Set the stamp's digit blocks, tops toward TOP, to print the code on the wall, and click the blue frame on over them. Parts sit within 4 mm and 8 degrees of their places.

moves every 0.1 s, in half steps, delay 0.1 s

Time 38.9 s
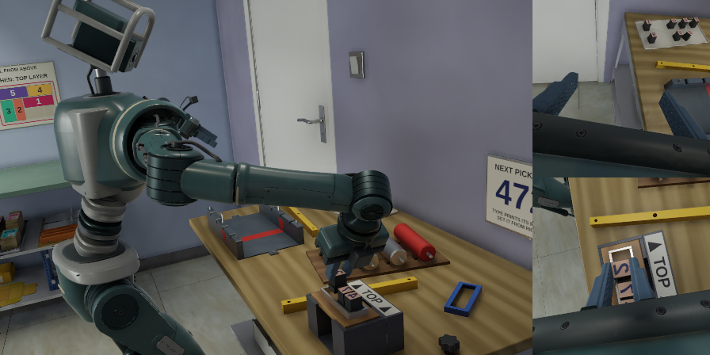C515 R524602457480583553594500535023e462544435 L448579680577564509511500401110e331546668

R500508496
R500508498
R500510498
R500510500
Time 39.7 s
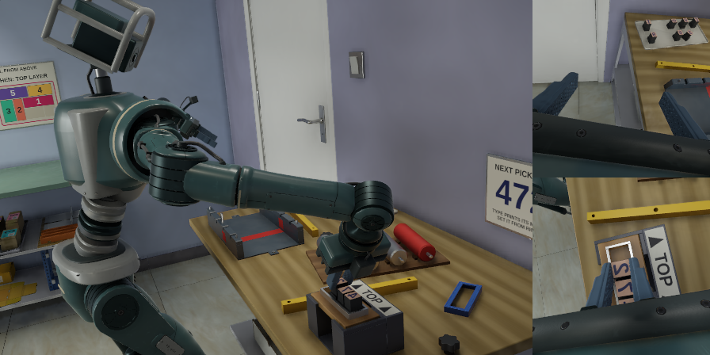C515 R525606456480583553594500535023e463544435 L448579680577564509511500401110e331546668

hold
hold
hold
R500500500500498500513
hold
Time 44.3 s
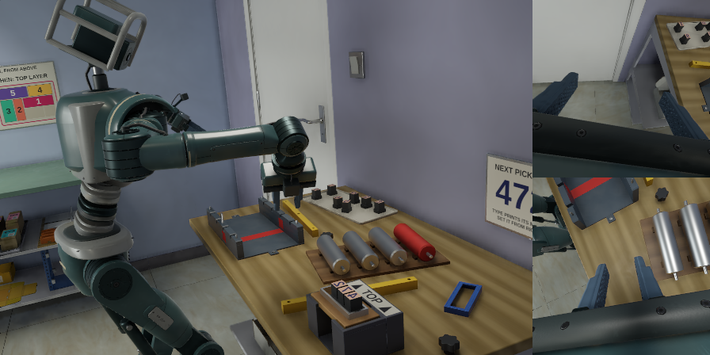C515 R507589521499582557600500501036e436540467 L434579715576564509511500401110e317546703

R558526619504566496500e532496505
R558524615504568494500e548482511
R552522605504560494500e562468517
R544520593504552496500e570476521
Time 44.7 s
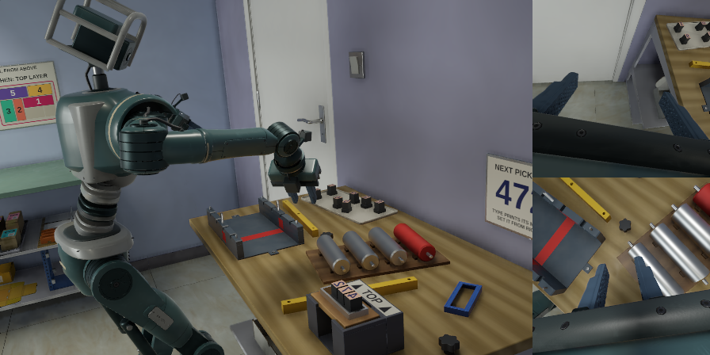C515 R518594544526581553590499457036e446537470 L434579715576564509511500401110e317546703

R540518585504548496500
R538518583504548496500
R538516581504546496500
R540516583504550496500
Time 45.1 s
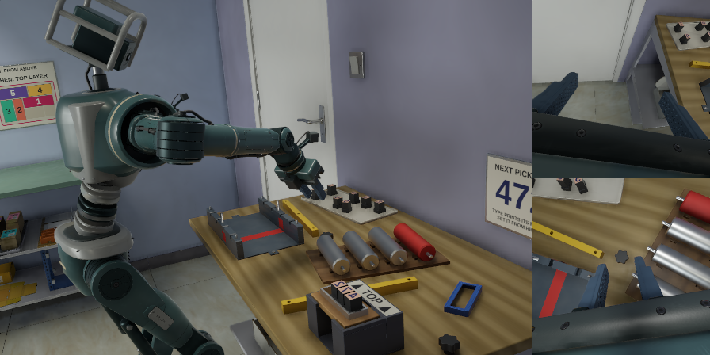C515 R526598561543580542571499429036e463539476 L434579715576564509511500401110e317546703

R546520591504556496500
R550522603504564494500
R552524607504568494500
R550524609504568496500e605554656
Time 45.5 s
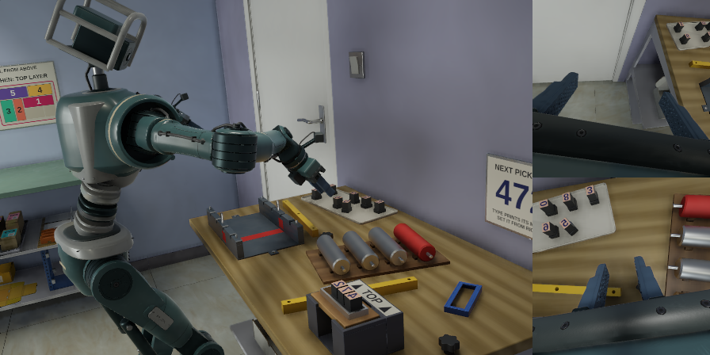C515 R536603582559578521535499406036e487551498 L434579715576564509511500401110e317546703

R550526607502568496500e586542676
R548524607502568494500
R544526603500566496500
R540526599500564496500
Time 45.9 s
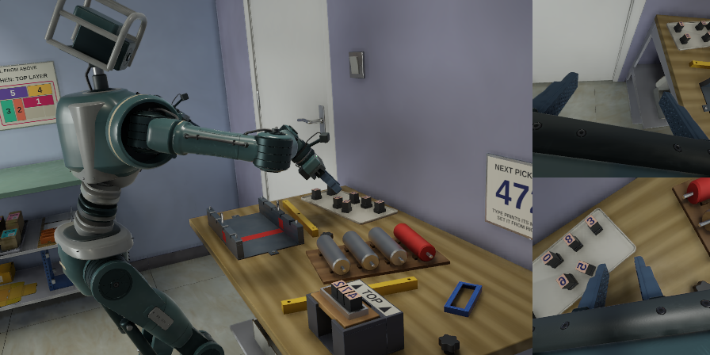C515 R545608601565576495493500400036e499558525 L434579715576564509511500401110e317546703

R534528583500556496500
R527530571500550498500
R519530546498540498500e474502619
R508534522498528498500
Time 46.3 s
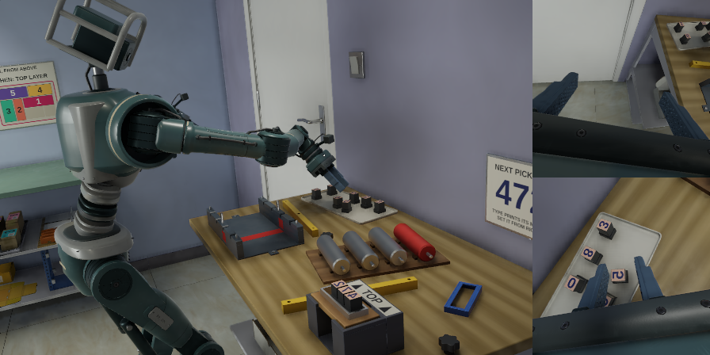C515 R552614619558575468453500412036e497564566 L434579715576564509511500401110e317546703

R504528504500516498500
hold
hold
hold
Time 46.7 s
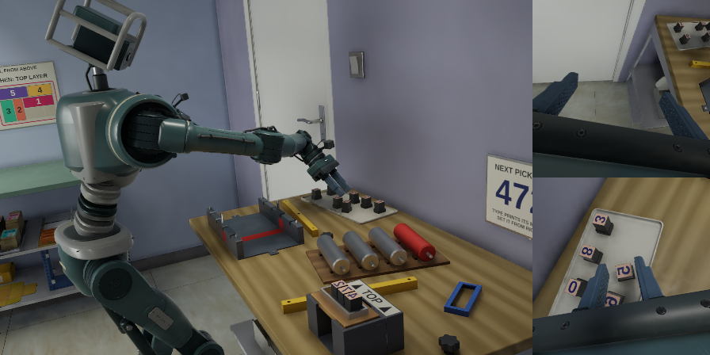C515 R553618620557574464446500416036e495565571 L434579715576564509511500401110e317546703

hold
hold
R502500498
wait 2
R502504500
R502520500
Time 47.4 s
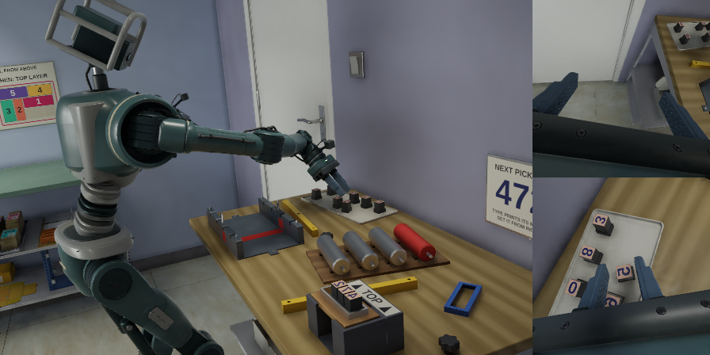C515 R553618620557574464447500416036e495565571 L434579715576564509511500401110e317546703

R500536500500502500500
R498542502
R498538502
R500524500
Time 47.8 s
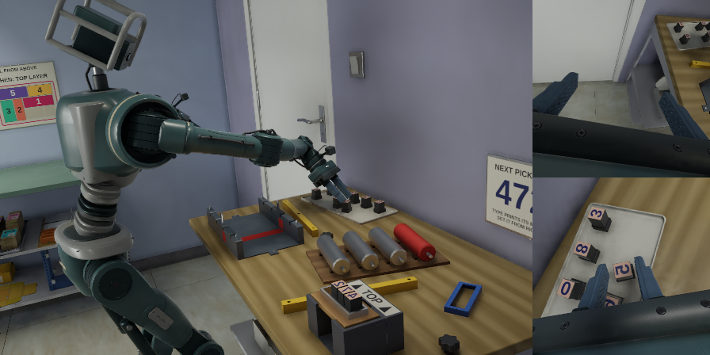C515 R553624620556574463446500416036e494567573 L434579715576564509511500401110e317546703

hold
hold
hold
hold
R500500500500500500464
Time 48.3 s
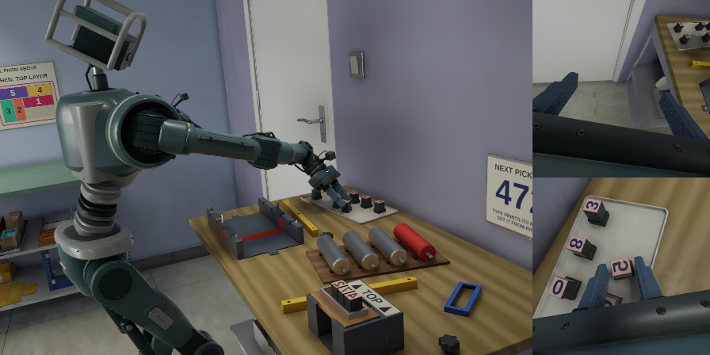C515 R553627620556574464446500416036e493569573 L434579715576564509511500401110e317546703

hold
hold
hold
R500498500
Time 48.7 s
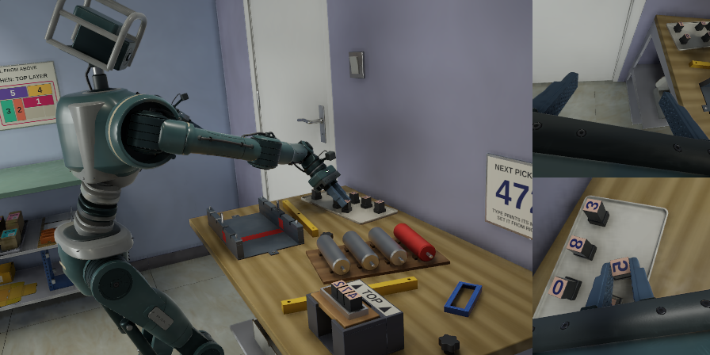C515 R553627620556574464446500416023e493569573 L434579715576564509511500401110e317546703

R500480500
R500456496500502500500
R496426480500506500500e525458470
R493408456500510500500e533446447
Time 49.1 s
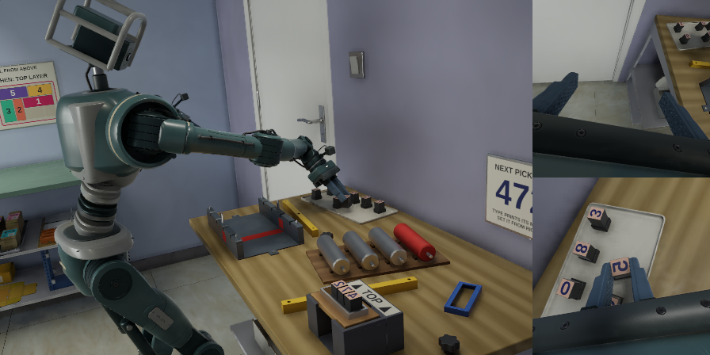C515 R553621619556574463445500416023e494567572 L434579715576564509511500401110e317546703

R488412422500512500500e538442417
R482430392500512502500e534446393
R479450374500514502500
R475462367500516500500
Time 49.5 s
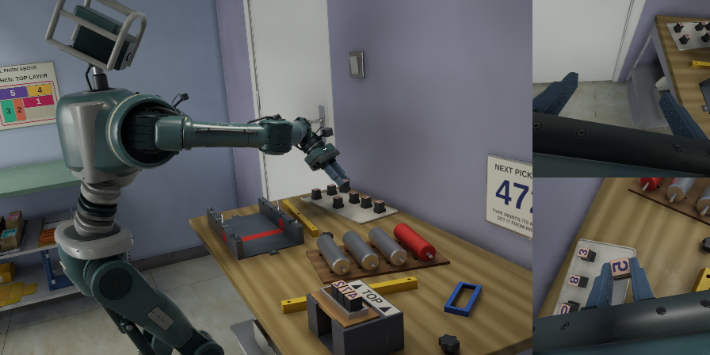C515 R549603598553574459438500422023e502554549 L434579715577564509511500401110e317546703

R475474363500516500500
R475480361500516502500
R475488361498516502500
R473492361498516500500
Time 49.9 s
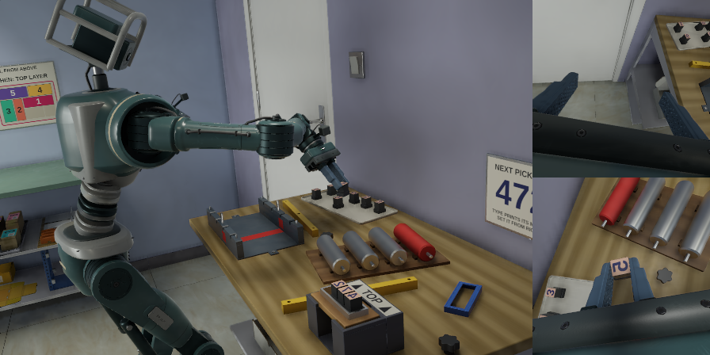C515 R543599570548575453430500429023e500551524 L434579715577564509511500401110e317546703

R473494361500516500500
R475496361500516500500
R475498361500516502500
R473498363498516502500
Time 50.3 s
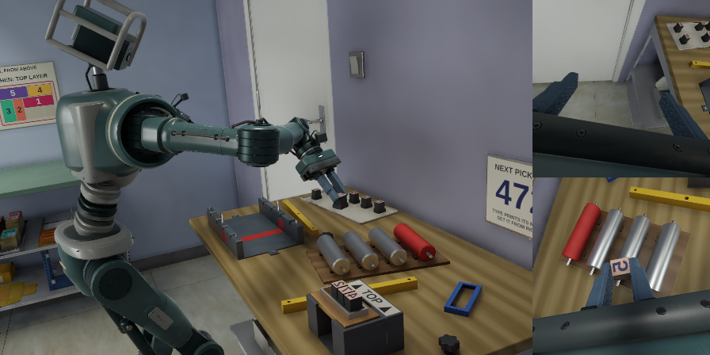C515 R538598545543575449423501436023e493549506 L434579715577564509511500401110e317546703

R473498363500516500500
R475498363500514500500
R475498363500514500500
R473498363498514500500
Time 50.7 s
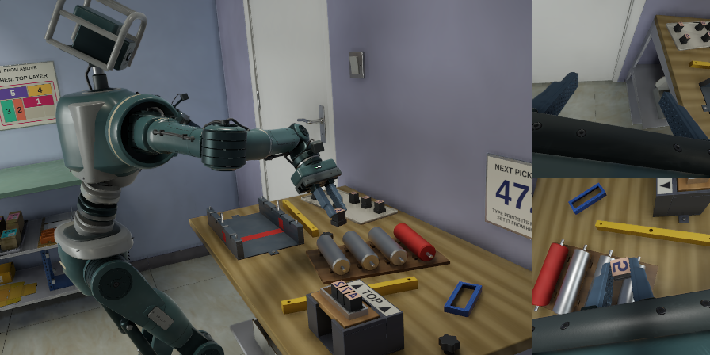C515 R533598517537575445417500444023e477545486 L434579715577564509511500401110e317546703

R473496363498516500500
R473494365498516500500e413480454
R473492365500514502500
R475492367500514500500
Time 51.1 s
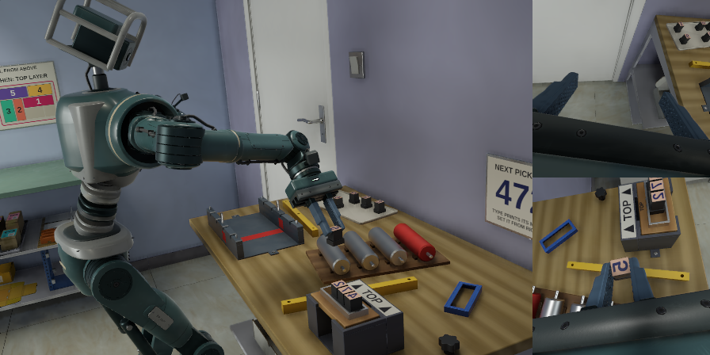C515 R527597488531575441411500454023e458539474 L434579715577564509511500401110e317546703

R475500375500514500500
R478512394498514500500
R487526434498510500500
R495534474500506500500e502506500
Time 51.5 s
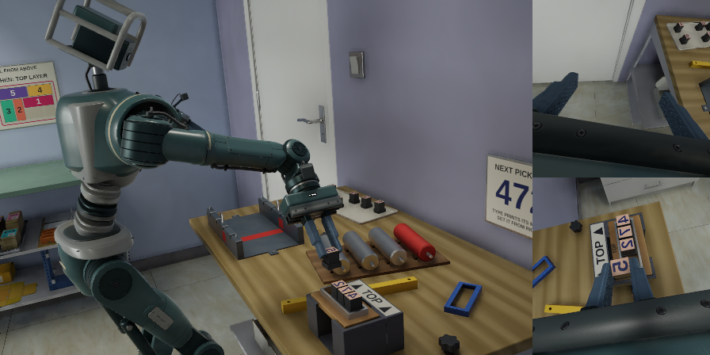C515 R522598464525575438407500463023e444535469 L434579715577564509511500401110e317546703

R498524496e504510500
hold
hold
hold
hold
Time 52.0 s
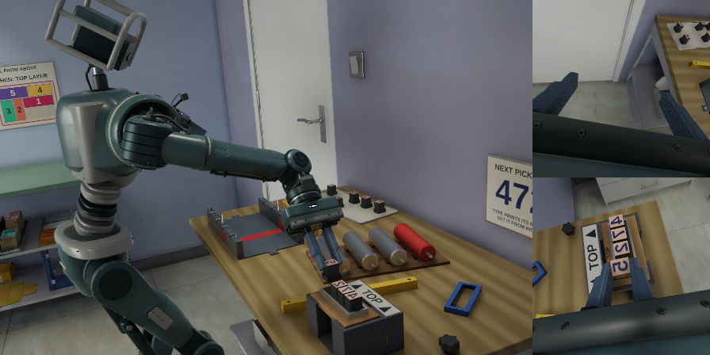C515 R522602463524575438406500465023e444536469 L434579715576564509511500401110e317546703

R500502500
R500504498
R500508496
R500508494
R500508492
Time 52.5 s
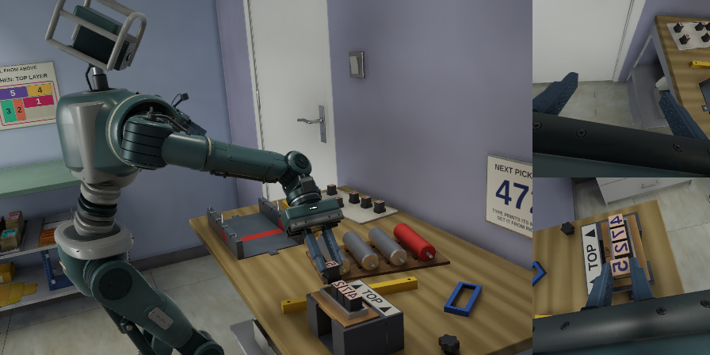C515 R522604462524575438406500465023e444536469 L434579715576564509511500401110e317546703

R500508492
R500508492
R500508494
R500510496500498498500
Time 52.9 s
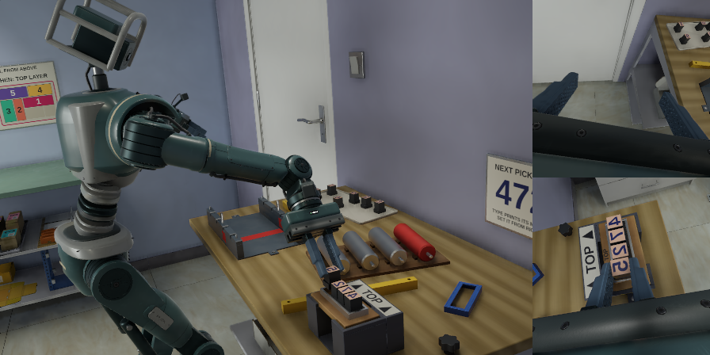C515 R522605460524575438406500465023e444536469 L434579715576564509511500401110e317546703

R500512498
R500510500500500500500
R500510500
R500512500
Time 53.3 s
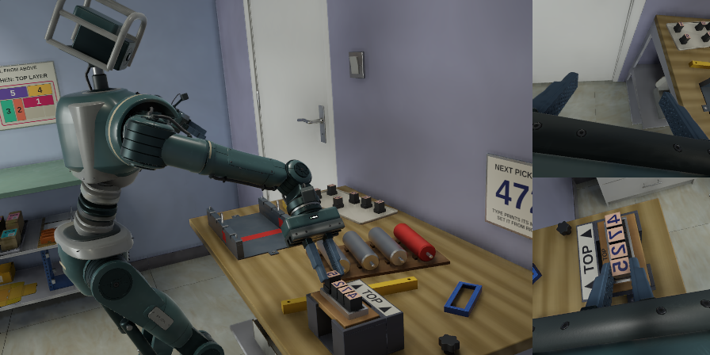C515 R522607460524575438407501464023e445536469 L434579715576564509511500401110e317546703

R500512500
R500510500
hold
hold
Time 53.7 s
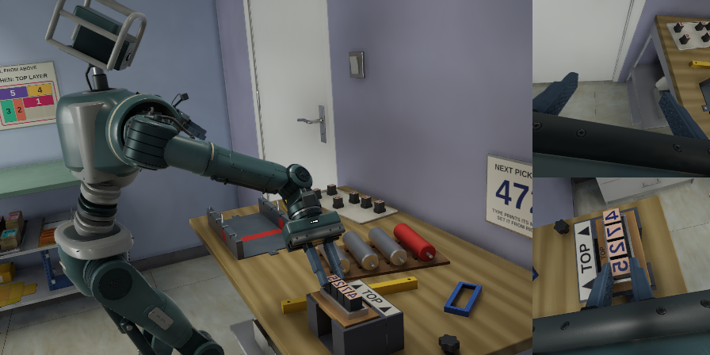C515 R522609460524574438407501464023e446537470 L434579715577564509511500401110e317546703

hold
R500502500500500500513
hold
hold
hold
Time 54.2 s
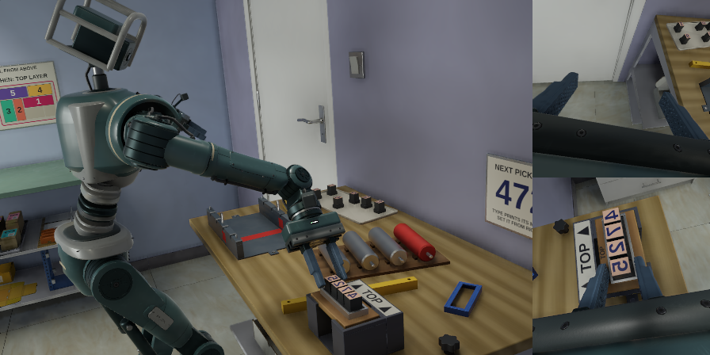C515 R522609460524574438407501464036e446537470 L434579715576564509511500401110e317546703

R500492500
R500478500
R496454502
R488432508
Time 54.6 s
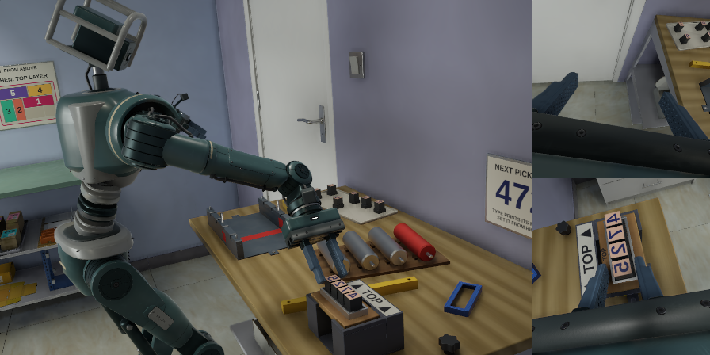C515 R522605460524574438407501464036e444536469 L434579715576564509511500401110e317546703

R476422516e462492493
R464426521e456494493
R464440521
R472458515
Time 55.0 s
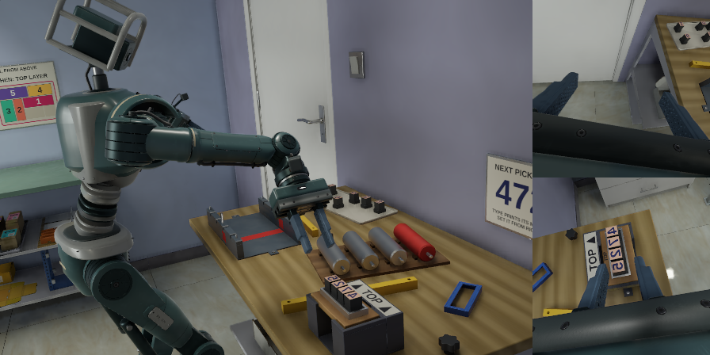C515 R516591464525575438407501464036e437534468 L434579715576564509511500401110e317546703

R484478510
R494492504
hold
hold
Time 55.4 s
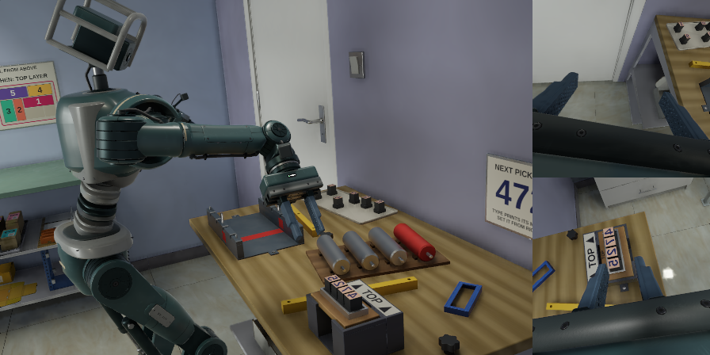C515 R513587465525575438407501464036e433533468 L434579715577564509511500401110e317546703

B500499500
B499496498
B498490494
B496482489
B495475485
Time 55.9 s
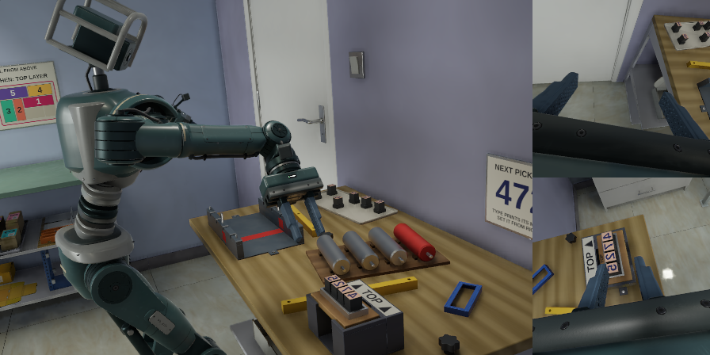C515 R513586462524574438406501465036e433533466 L436579712577564508510500401110e319546702

B494470481
B493468479
B492466479
B492467480
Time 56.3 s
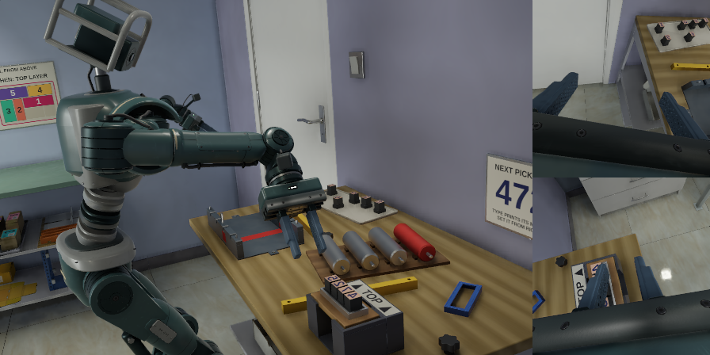C515 R511587440520574436404501471036e432533448 L450579695577564503504500400110e333546691

B493469481
B495473483
B496478486
B497485491
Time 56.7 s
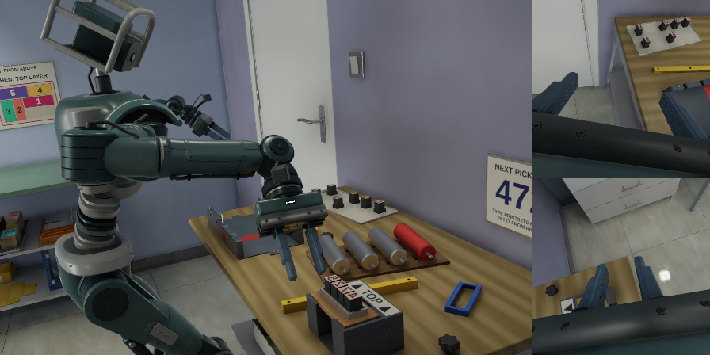C515 R509587422517575436403501476036e430533435 L461579680577564499499501400110e344546682

B498493495
B499496498
R500498502 B500493495
B499485491
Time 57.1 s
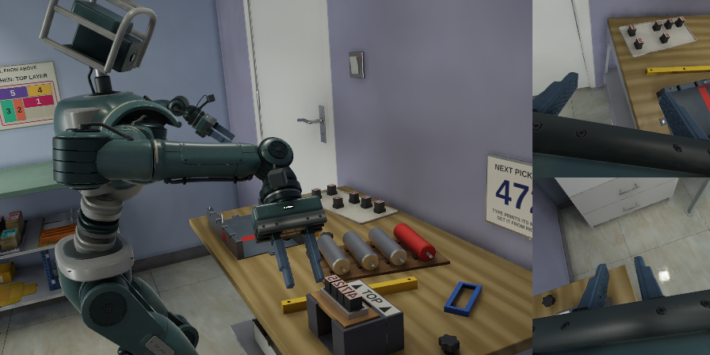C515 R508586419516574435403501477036e429533431 L463579677577564498497500400110e346546680

B498477486
B498471483
B498468481
B497466480
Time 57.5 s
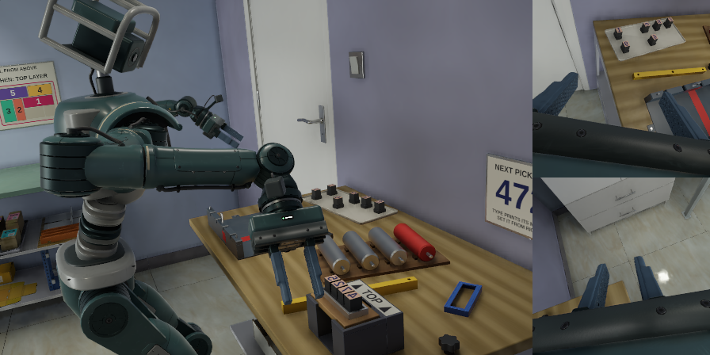C515 R506587405513574435402501481036e428533423 L472579665577564495493500400110e353546675

B497466480
B497467481
B498471483
B498476485
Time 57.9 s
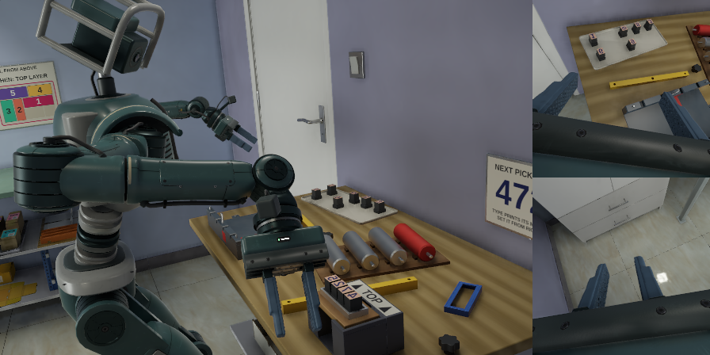C515 R503587386509575434401501487036e426533409 L484579647576564491488500401110e366546664

B499483489
B499490494
hold
hold
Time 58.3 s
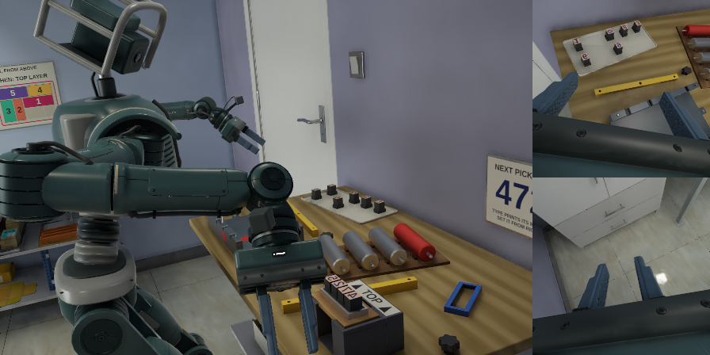C515 R501587377508575434401501489036e425533400 L489579638576564489485501401110e373546657

hold
hold
hold
R516506515500490500526
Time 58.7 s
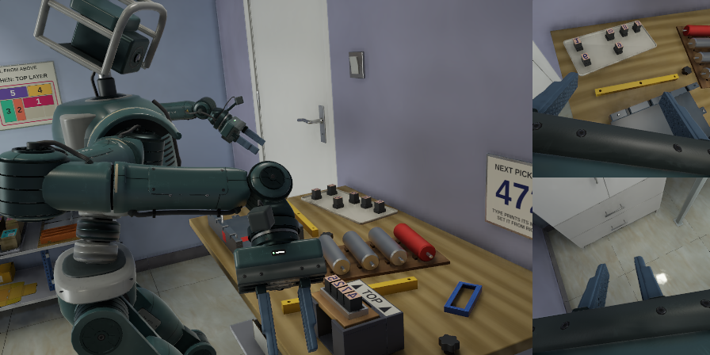C515 R501587377508575434401501489036e425533400 L489579639576564489485500401110e373546657

R535512535502476501500
R560520559505458503500
R579526579505446505500
R593530593505436505500e546512495
